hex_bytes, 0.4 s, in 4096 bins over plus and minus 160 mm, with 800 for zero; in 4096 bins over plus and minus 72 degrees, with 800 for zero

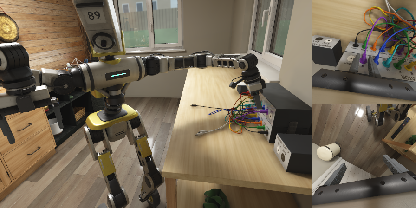R -356 247 443, 0 100 0, 83 0 56, 110. L 453 354 766, 32 94 -9, 27 0 96, 24. Base. Camera 507, -2 38 92, 100 6 0

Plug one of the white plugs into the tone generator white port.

800800800800800800000A7173C69091B7FEB4EC78800800800
